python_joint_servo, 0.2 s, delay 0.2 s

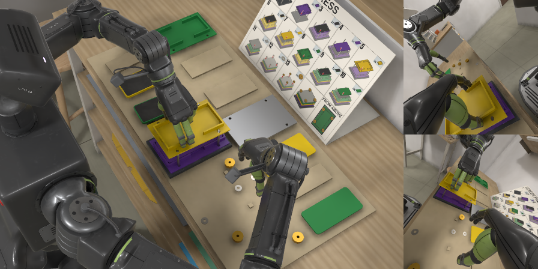R joints 76 63 -67 107 108 -71 -35, 436 -211 126, -1 1 -100, 25 97 1, 84, tips 15 -2 124, 23 97 125, 7 97 125, -10 41 66, -22 39 60. L joints 69 34 -65 122 82 -72 -9, 357 4 105, 8 0 -100, 0 100 0, 75, tips 15 -2 125, 24 -92 126, 6 -92 126, -10 -43 56, -22 -42 51. Torso joints 336. Base. Camera 3 -709 1191, 30 50 -81, 85 -52 0
right.servo_j([1.324, 1.100, -1.166, 1.862, 1.884, -1.235, -0.604])
right.gripper.move(0.084)
right.move_thumb(0.015, -0.002, 0.124)
right.move_index(0.023, 0.097, 0.125)
right.move_middle(0.007, 0.097, 0.125)
right.move_ring(-0.010, 0.041, 0.066)
right.move_little(-0.022, 0.039, 0.060)
left.servo_j([1.211, 0.593, -1.137, 2.125, 1.440, -1.260, -0.151])
left.gripper.move(0.075)
left.move_thumb(0.015, -0.002, 0.125)
left.move_index(0.024, -0.092, 0.126)
left.move_middle(0.006, -0.092, 0.126)
left.move_ring(-0.010, -0.043, 0.056)
left.move_little(-0.022, -0.042, 0.051)
torso.move(0.336)
base.move(0.000, 0.000, 0.000)

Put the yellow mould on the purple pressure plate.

right.move_ring(-0.010, 0.041, 0.065)
right.move_little(-0.021, 0.039, 0.059)
left.servo_j([1.201, 0.599, -1.142, 2.131, 1.422, -1.250, -0.157])
left.gripper.move(0.060)
left.move_thumb(0.017, -0.044, 0.119)
left.move_index(0.022, -0.070, 0.125)
left.move_middle(0.006, -0.070, 0.122)
left.move_little(-0.021, -0.041, 0.052)
